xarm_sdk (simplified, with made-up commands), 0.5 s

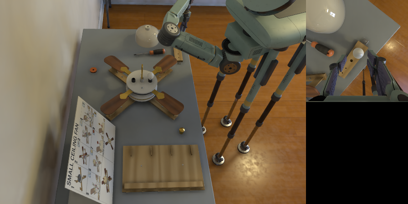R 299 -442 888, 12 0 -99, -97 -23 -11, 56. Base. Camera 1072 824 2042, -27 -54 -79, -92 39 5
arm.set_servo_cartesian([299.4, -441.9, 887.7, -173.5, -1.5, -76.5])
arm.set_gripper_position(396)
base.move(0.0, 0.0, 0.0)

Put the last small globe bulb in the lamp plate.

arm.set_servo_cartesian([300.7, -440.5, 856.2, -174.0, -1.4, -76.5])
